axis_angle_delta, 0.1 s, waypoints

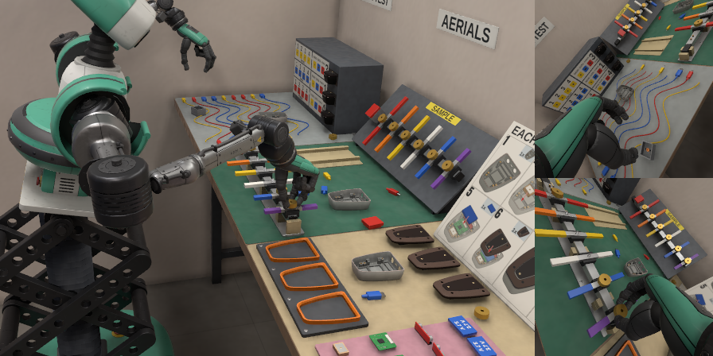R 463 -289 74, -1 0 -100, 85 52 -1, 15, tips 15 32 124, 24 62 125, 4 62 125, -10 41 57, -22 41 51. L 398 500 173, 0 1 -100, -90 43 0, 50, tips 15 -14 125, 24 -79 125, 7 -80 125, -10 -40 66, -21 -39 59. Base. Camera 64 -1384 670, 27 86 -42, 96 -28 4

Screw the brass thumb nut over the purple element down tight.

right position: 0.0 0.2 0.0; rotation: 0.00 0.00 -1.00 48.7; gripper: 0.1; thumb: 0.4 2.7 -1.1; index: -0.2 -1.5 -0.5; middle: 0.1 -1.4 -0.6; ring: 0.1 0.0 0.0; little: 0.0 0.0 0.0
left position: 0.1 0.0 0.1; rotation: -0.46 0.28 -0.84 0.7; gripper: 5.0; thumb: 0.0 0.1 0.0; middle: 0.0 0.0 0.0; ring: 0.0 0.0 0.0; little: 0.0 0.0 0.0
base: 0.0 0.0 0.0
